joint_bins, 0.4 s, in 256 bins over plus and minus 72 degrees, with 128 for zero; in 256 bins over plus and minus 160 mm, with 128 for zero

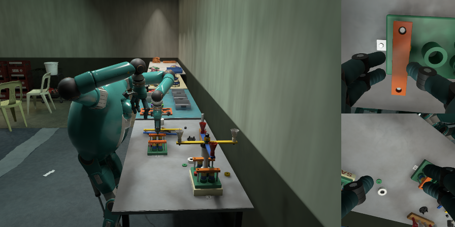R joints 93 113 -55 119 129 -96 -99, 313 -351 1137, -1 21 -98, -71 69 15, 59, tips 0 -39 145, 12 38 147, -12 38 146. L joints 105 39 -88 120 -89 78 22, 326 27 906, 0 6 -100, 17 -98 -6, 24, tips 0 19 144, 12 -23 146, -12 -23 146. Torso joints 465. Base. Camera 605 -1543 1506, -12 95 -29, 99 13 1

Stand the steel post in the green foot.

128 128 128 128 128 128 128 121 128 128 128 128 128 128 128 128 128 128 152 128 129 134 129 113 79 128 132 129 128 127 128 128 127 128 128 128 128 128
